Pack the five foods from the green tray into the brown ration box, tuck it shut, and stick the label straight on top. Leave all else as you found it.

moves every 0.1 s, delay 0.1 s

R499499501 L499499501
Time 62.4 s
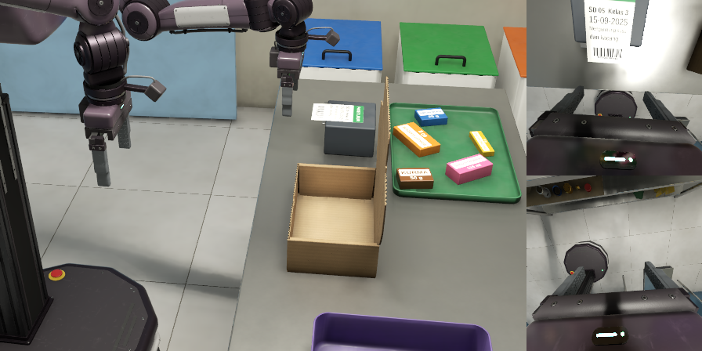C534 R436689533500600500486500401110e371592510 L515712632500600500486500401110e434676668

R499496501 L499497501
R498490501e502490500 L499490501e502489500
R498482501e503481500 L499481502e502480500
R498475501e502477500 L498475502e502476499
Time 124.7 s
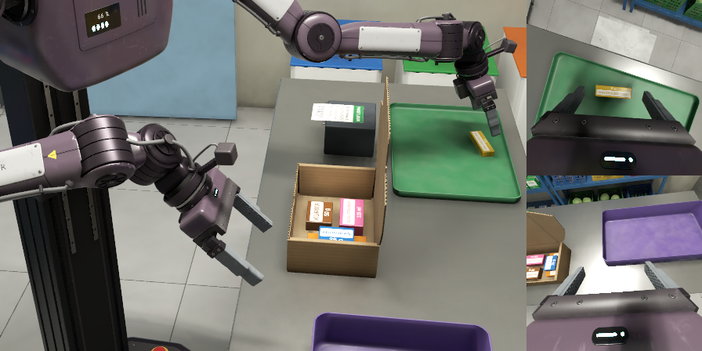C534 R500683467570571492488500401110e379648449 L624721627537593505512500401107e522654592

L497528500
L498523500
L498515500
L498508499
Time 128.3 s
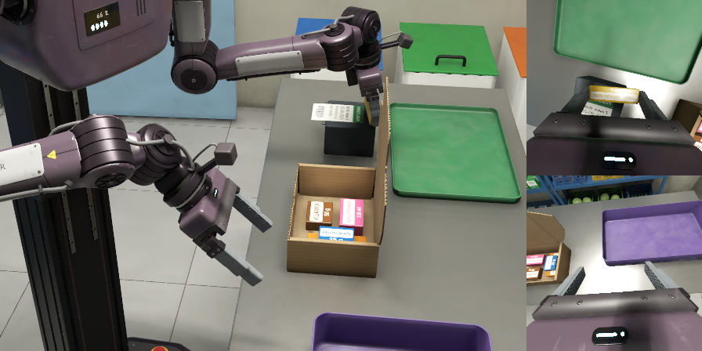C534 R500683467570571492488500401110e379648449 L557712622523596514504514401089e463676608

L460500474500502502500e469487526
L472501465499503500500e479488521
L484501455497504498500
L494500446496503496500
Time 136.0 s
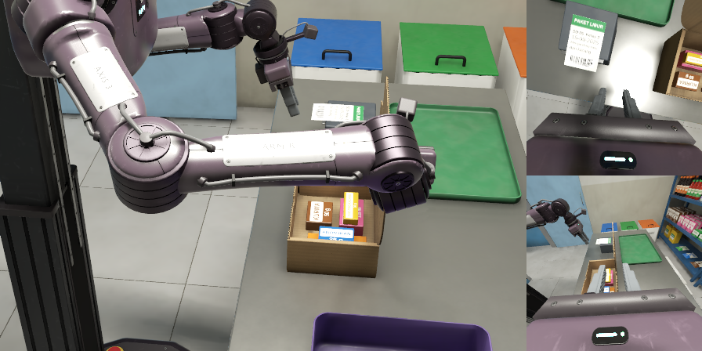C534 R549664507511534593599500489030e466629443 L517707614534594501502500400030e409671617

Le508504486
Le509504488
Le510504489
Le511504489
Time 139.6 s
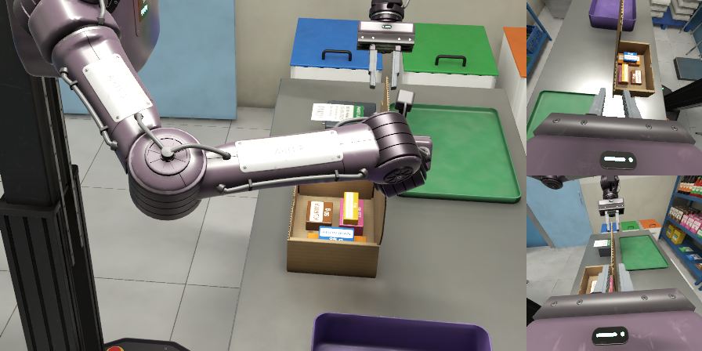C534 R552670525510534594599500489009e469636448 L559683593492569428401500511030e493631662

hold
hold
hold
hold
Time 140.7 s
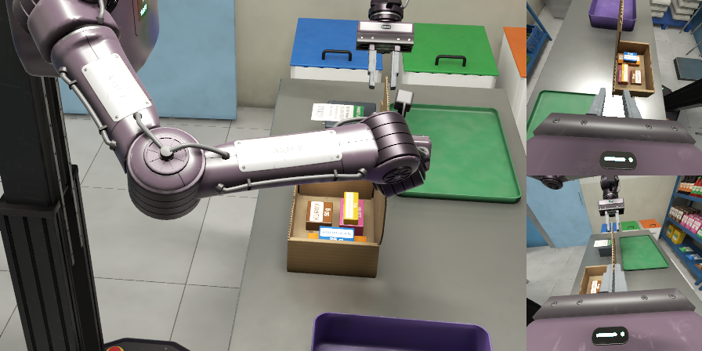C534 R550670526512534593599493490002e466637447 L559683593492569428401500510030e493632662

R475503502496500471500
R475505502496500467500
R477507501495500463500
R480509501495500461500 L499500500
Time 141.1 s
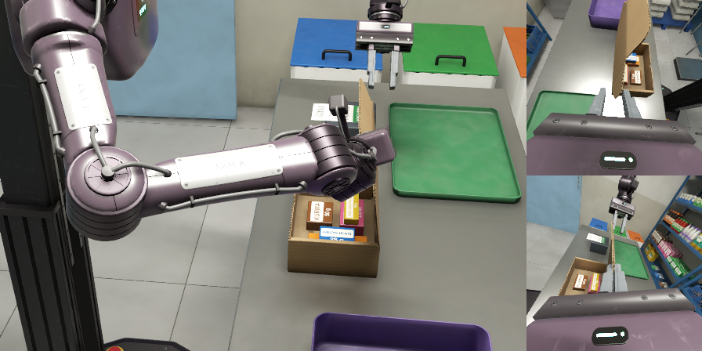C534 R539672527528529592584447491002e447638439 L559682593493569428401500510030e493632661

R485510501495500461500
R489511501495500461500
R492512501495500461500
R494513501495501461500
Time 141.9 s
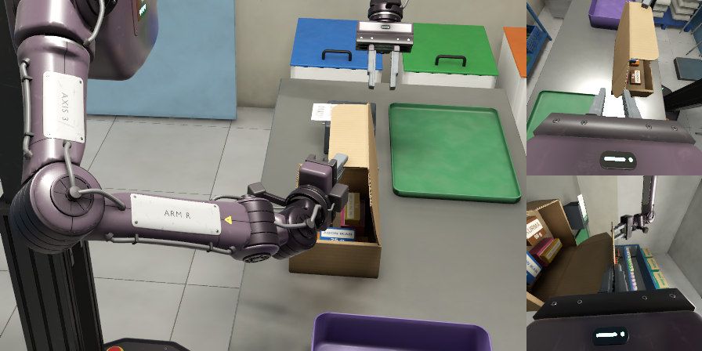C534 R533683527544496590489401501002e436643440 L559683593492569428401500510030e493632661

R503510500496500467500
R503508500496501470500
R503506500497501476500
R502503500498500484500
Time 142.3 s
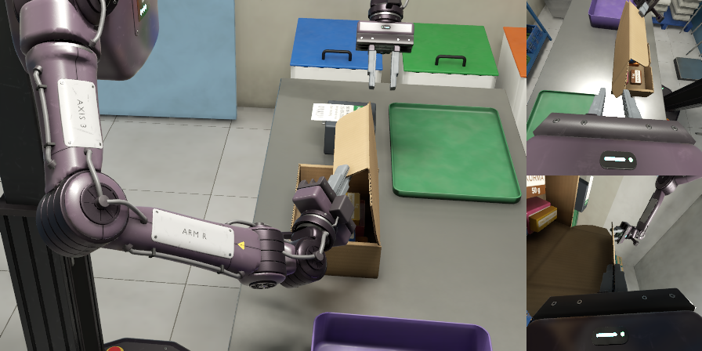C534 R535687527539481590445417506002e442650446 L559683593492569428401500510030e493632662

R500500501
R498498501500500503500
R498492501502500519500
R500487500504500533500
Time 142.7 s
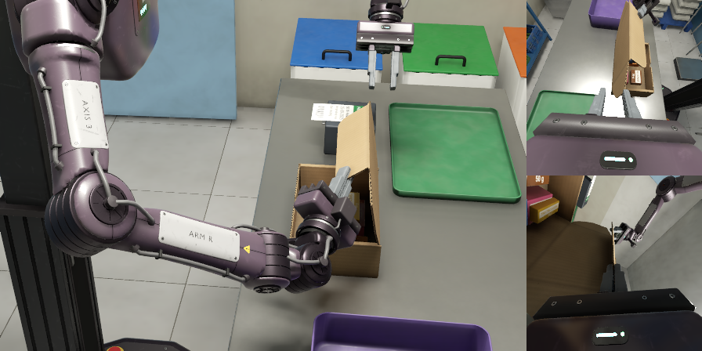C534 R536688527538481590443418506002e444651447 L559683593492569428401500510030e493632662

R502484500505500540500
R504482499505500543500
R508482499505500542500
R510484498505500539524
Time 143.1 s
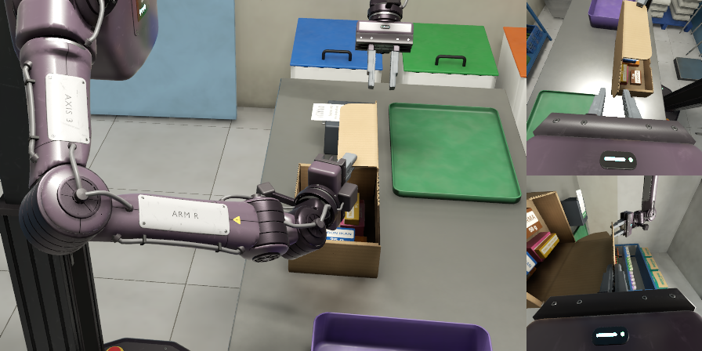C534 R538681527544501590504400500002e438645442 L559683593492569428401500510030e493632662

R510487498504500532500
R507491499503500523500
R503495499501500512500
R500498499500500503500
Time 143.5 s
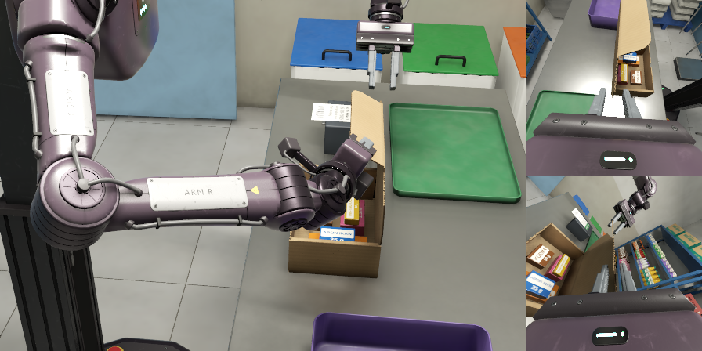C534 R542676526540516590547412495026e442641440 L559683593492569428401500510030e493632662

R498499500
hold
hold
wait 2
R493497487
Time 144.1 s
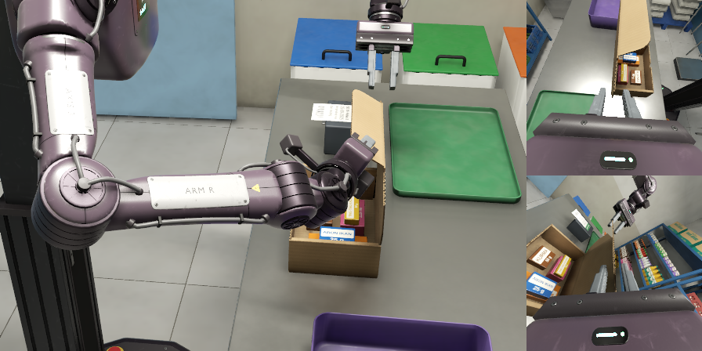C534 R542676526540516590547412495026e442641440 L559683593492569428401500510030e493632662

R487495473500500501500
R488496471499501506500
R494499475498502512500
R502503481496504519500
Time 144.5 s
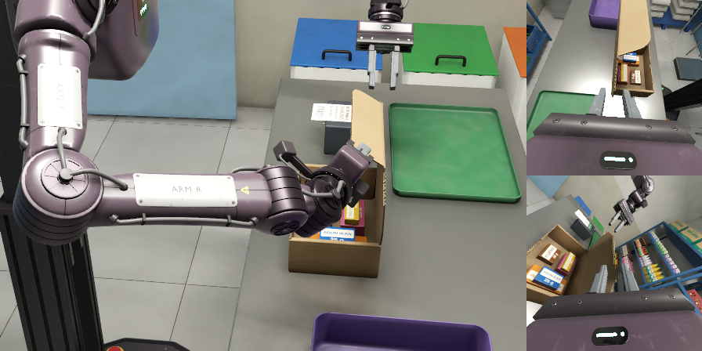C534 R538675516540520589552415496026e437634435 L559682593492569428401500511030e493632662

R509506486494505524503
R510507488494505526500
R509507488494505526500
R508507488494505526500
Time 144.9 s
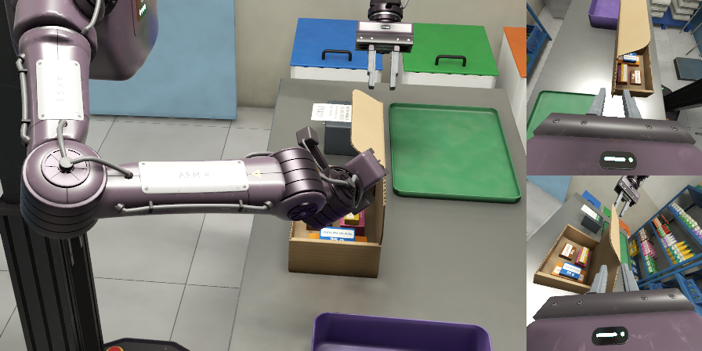C534 R542678509535542584579439497028e445632436 L559683593492569428401500510030e493632661

R507507488494505527500
R507506488493505527500
R507505488493505526500
R506505490494505524500e541488514
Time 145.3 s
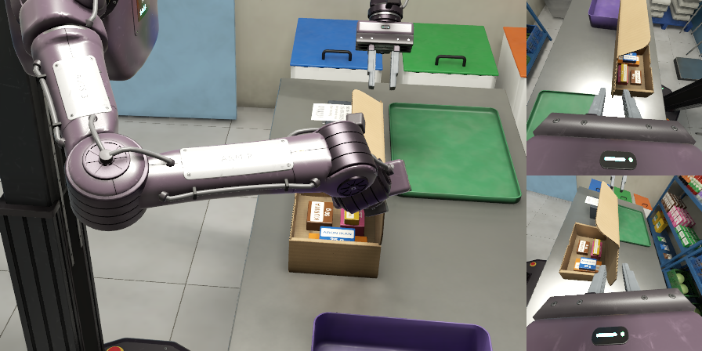C534 R546681503521561576597475494029e460631440 L559683593493569428401500510030e493632662

R505505491495504521500e538483514
R502502494497503513500e525488510
hold
R497499500499500500500
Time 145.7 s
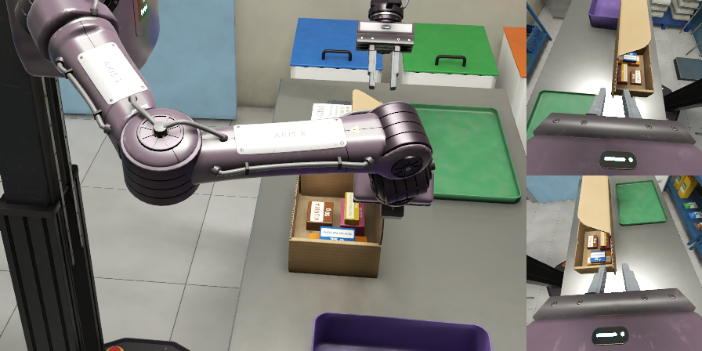C534 R549683500508569572599501489029e469626444 L559683593492569428401500510030e492632662

hold
R499501502 L498501498
R501510511e507501505 L498509490e505499495
R502519521e508504507 L497519481e506499494
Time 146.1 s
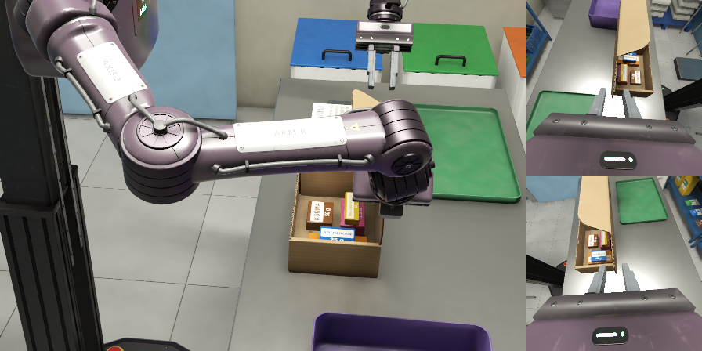C534 R548683500508570571599500489029e469626444 L558683592493569428401500510030e492632662

R502524527500500499500 L496524475500500499500e506501493
R502525528 L496525474e506503491
R500518520 L496517481e506503491
R500509510500500499500 L497508489
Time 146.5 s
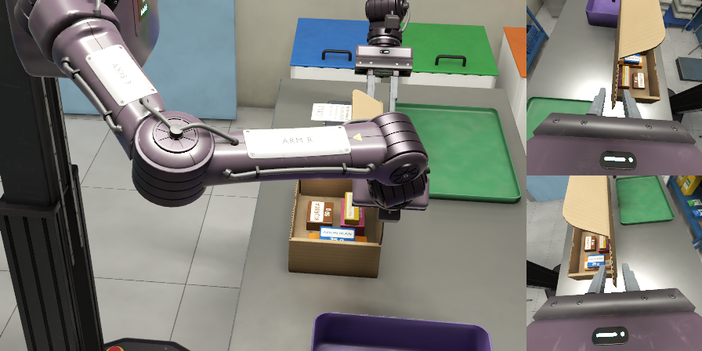C534 R550693511508570571599500489029e472630447 L558693582493570428401500511030e494632660

R499503504 L498503496
hold
hold
R499499500500500500471 L498499500500500500470
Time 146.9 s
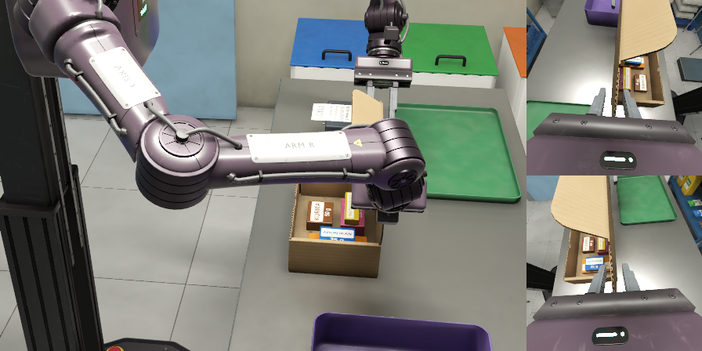C534 R550696514508570571599499489029e472632448 L557696579493569428401501511030e495633658

hold
hold
hold
hold
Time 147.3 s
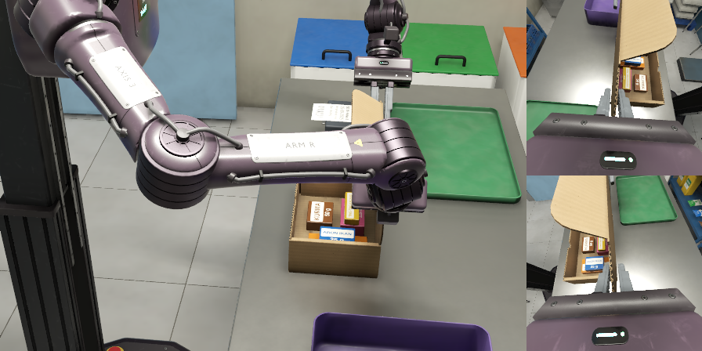C534 R550696514508570571599499489003e472632449 L557696579493569428401501511003e494633658

hold
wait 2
R497499501500509500500 L497500500500492500500
R495500501500518500500 L495500500500482500500
R492500502500525499500 L493500500500474500500
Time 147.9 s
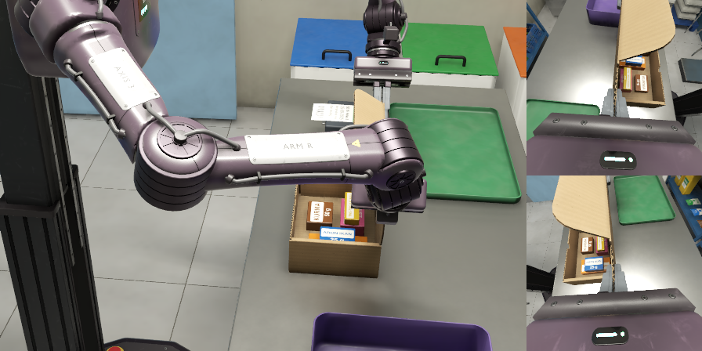C534 R550696514512570571599500484002e470632447 L558696579496569428400501506002e492634660

R492500503500530500500 L492500500500470500500
R494500503500532500500 L493500499500468500500
R495500504500533500500 L495500498500467501500
R496499504500534500500 L496500497500467501500
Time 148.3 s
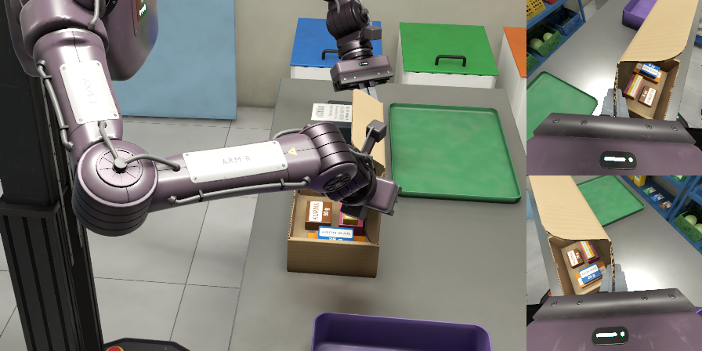C534 R548696515541569559583499444002e453636440 L555695579528569433407501463002e476638671

R496500505501533500500 L496500496500467500500
R497500505500533500500e498514507 L496500495500467500500
R498499506500533500500 L496500495499467500500e498519488
R498500506501531500500 L497500495499469500500e502521482
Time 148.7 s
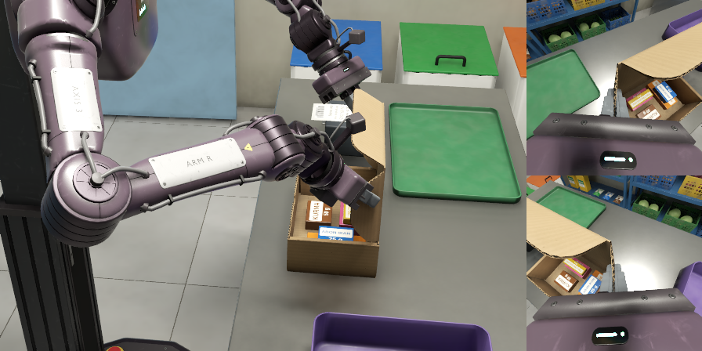C534 R546695517567569527538499408002e447643442 L553695577560569459443501418002e469645671

R498500505501528500500 L497500495499472500500e505520479
R497500505501523497500 L496500495499476498500e514508485
R495501505500519494500e524498507 L494501496498481495500e524494490
R493501506500513492500 L492501496498487493500e528488491
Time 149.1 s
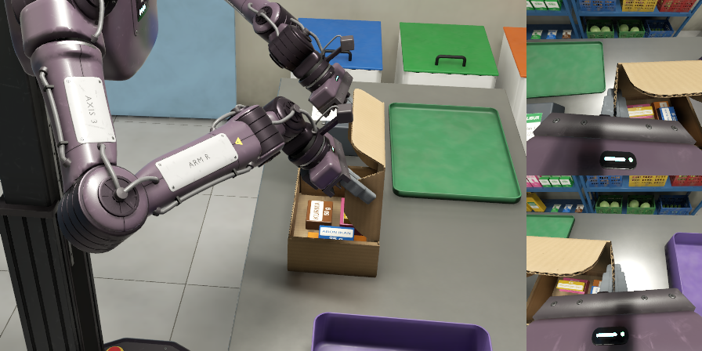C534 R545696519575567498498500400002e453648447 L551696575573567486481500402002e475648665

R492502505500507491500 L491502497498494491500e529487489
R491503504500503490500 L490503498498497490500e529487486
R490503503499502490500 L489503499498498489500
R490504503498502490500e534498523 L490504499499499490500
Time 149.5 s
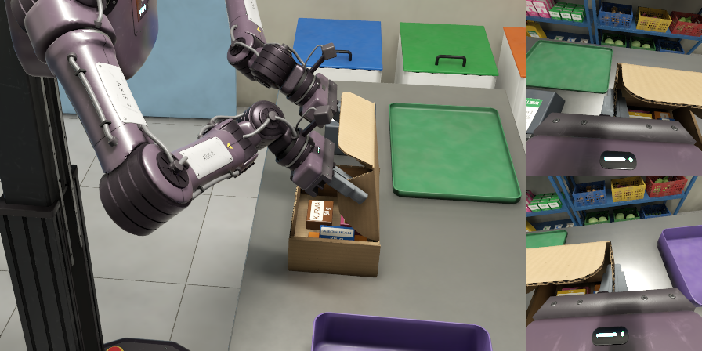C534 R542697520583555490487501401002e469639451 L548697575583555492492499400002e488642659

R491505504499501490500e519512524 L491504500499500490500
R491505505499500490500e488533518 L491504500499500490500e502515481
R490505502498500490500e466542512 L490504498499500490500e486525488
R489505501498500490500e465535510 L489504498499500489500e469534496
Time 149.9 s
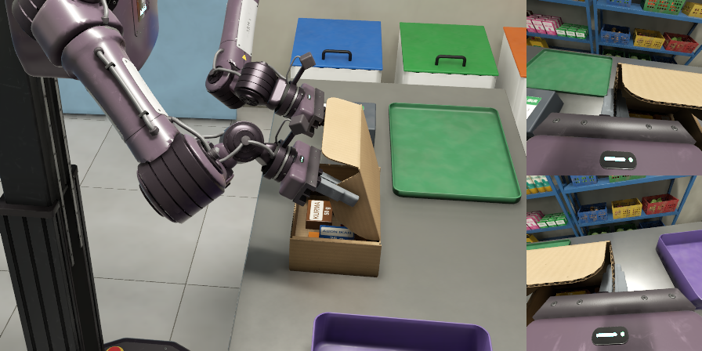C534 R539698520590543488486502401002e470646458 L545698576590543492492498400002e491646652

R488508502498501486500e461535514 L488507499498500486500e455539497
R487511502498501480500e454538521 L486510501498500480500e448539493
R485513502497501478500e455533525 L485512501498500478500e450534486
R486514501497501479500e461528529 L486512501498500479500e456528482
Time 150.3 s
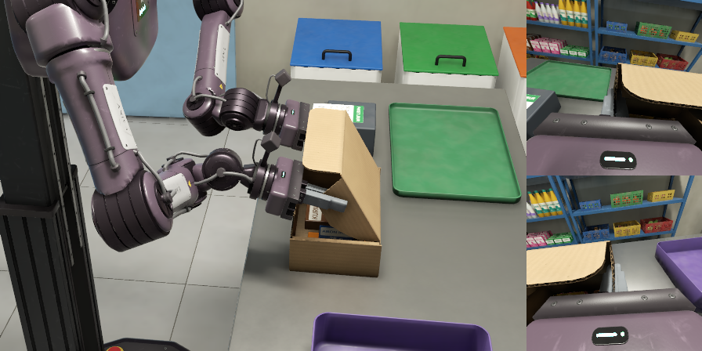C534 R534702521598516488487502401002e448665466 L540703576598516492492497400002e467665648

R489512501498501483500e471521528 L490510501498500483500e466521481
R492509500498501488500e481514523 L493507500499500488500e477514484
R496506500499501494500e490508515 L496504500e487507489
R498503500500501498500 L498501500500499498500
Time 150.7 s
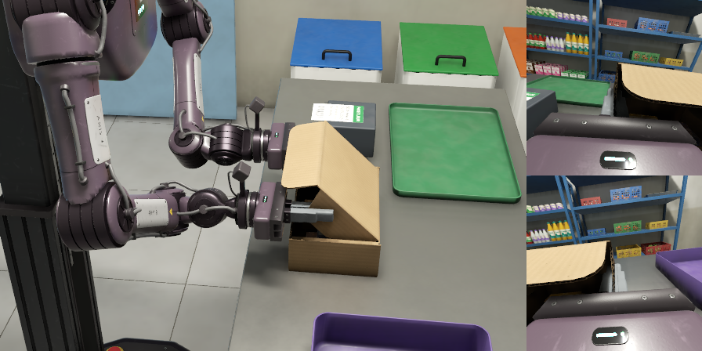C534 R530706521599495488488502401002e439671473 L536707577599495491491497400002e457671642

hold
hold
L499499500500500500500
R499499500500500500500
hold
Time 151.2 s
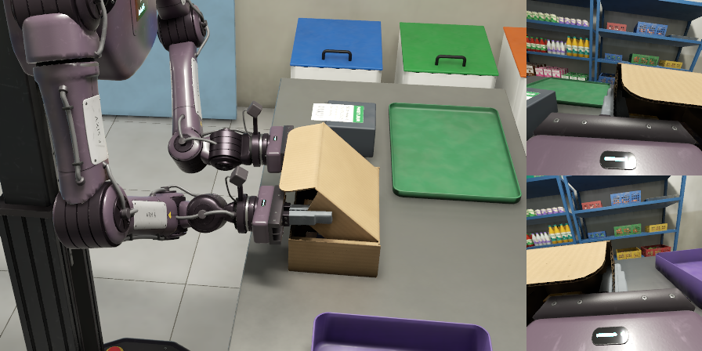C534 R530707521599493488488502401002e438672474 L536707577599493491491498400002e456672641

hold
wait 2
R499500500500500499528
hold
hold
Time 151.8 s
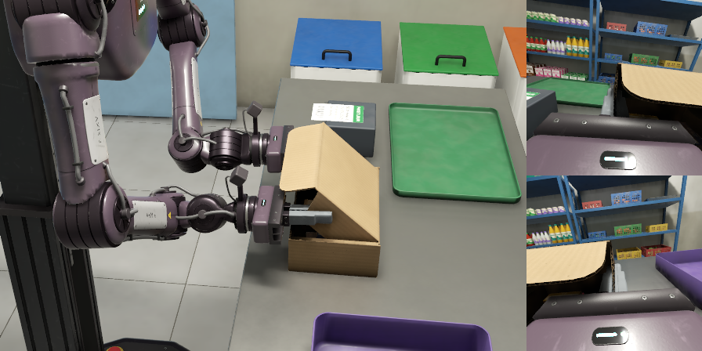C534 R530707521599493488488502401002e438672474 L536707577599493491491498400002e456672641

hold
hold
L499499500
hold
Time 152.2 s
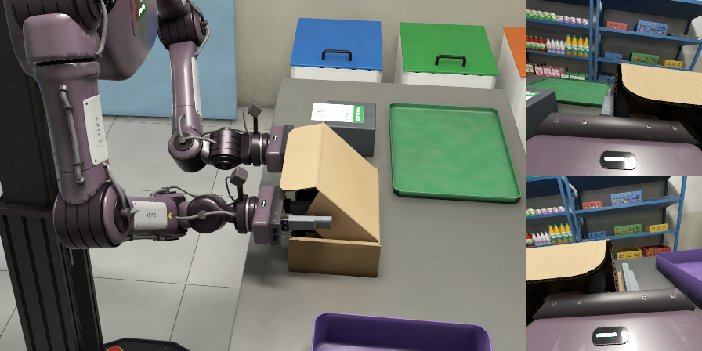C534 R530707521599493488488502401030e438672474 L536707577599494491491497400002e456671642

hold
R489500501500501500500e491502502
R472502504e475504504
R463501503501500502500e465501499
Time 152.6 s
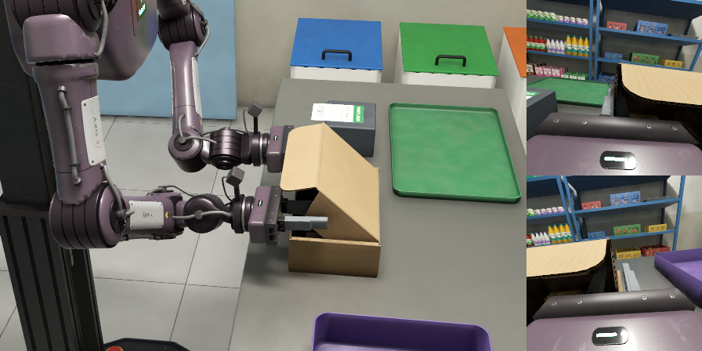C534 R527707522599493487487502401030e437672475 L536707576599494491491497400002e456672642

R465498498501500506500e464495490
R473493489501500512500e466486477
R484487478501499519500e470476463
R494483474502498524500e480470457
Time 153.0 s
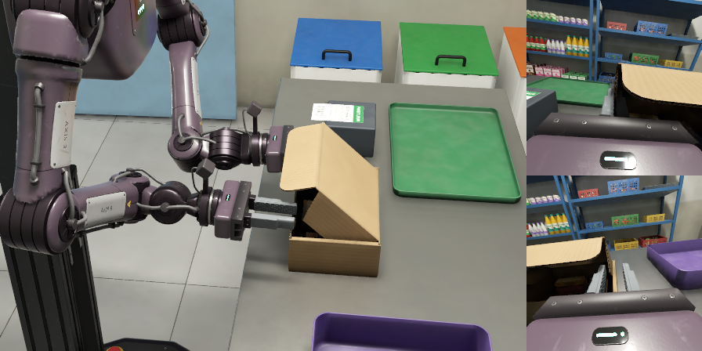C534 R513706519599508487487502401030e421670470 L536707577599494491491498400002e456672641

R500480477503498526500
R507478484503499527506
R515478493503499527500
R520480502503499526512
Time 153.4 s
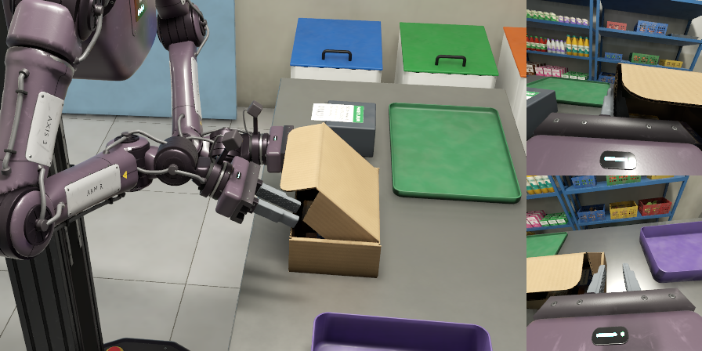C534 R516696509585551491489500401030e419656451 L536707576599494491491497400002e456672641

R521482508503500523500
R521484512502500520519
R523487514502500520500
R524490517502501522506e519544570
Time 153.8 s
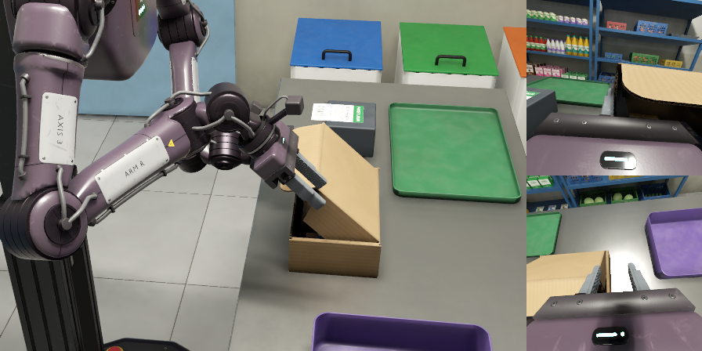C534 R527689514564576493489500401049e427666462 L536707576599494491491498400002e456672642

R523496523503500522500e538532568
R524502529503499520506e549517558
R523510536502499517500e547506548
R521516539501500514506
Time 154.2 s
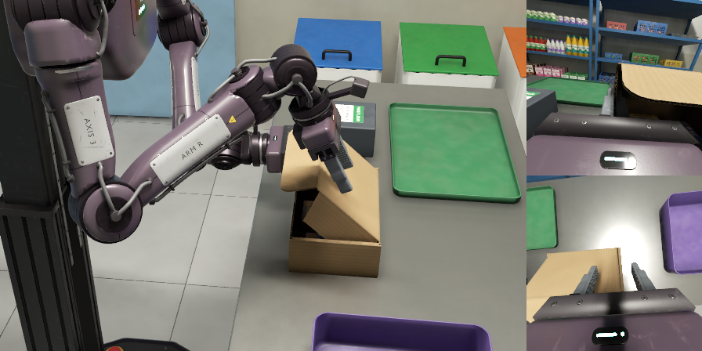C534 R538690526538592496489500401061e446674488 L536707576599494491491498400002e456672641

R519521540502500512500
R517523541502500512503
R512522535501500510500
R505520526501500506500
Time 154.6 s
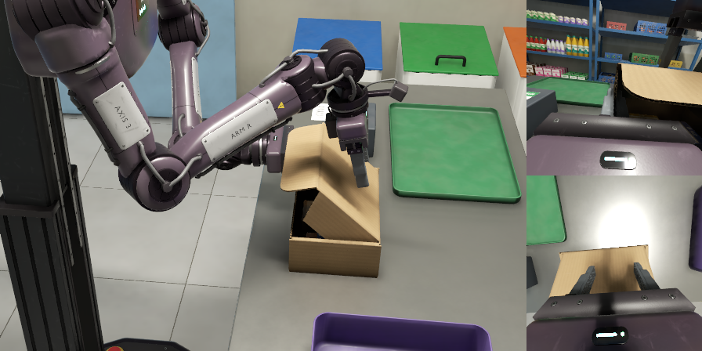C534 R546700544520598497489499401070e459672504 L536707577599494491491498400002e456672641

R496518515501500503500
R489516505
R489511500
hold
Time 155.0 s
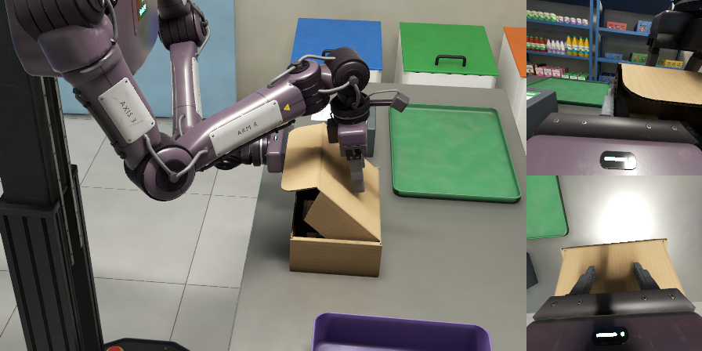C534 R544707548517598498489500401070e458672507 L536707577599494492491498400002e456672641

hold
hold
L500499500500500499528
hold
hold
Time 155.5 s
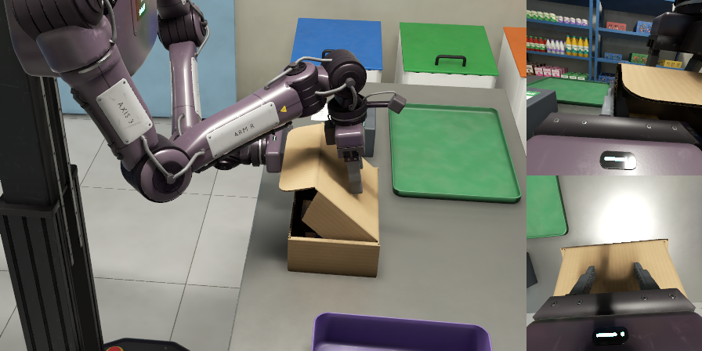C534 R544707548518598498489500401070e457672507 L536707577599493491491498400002e456672642

hold
hold
hold
L495499499
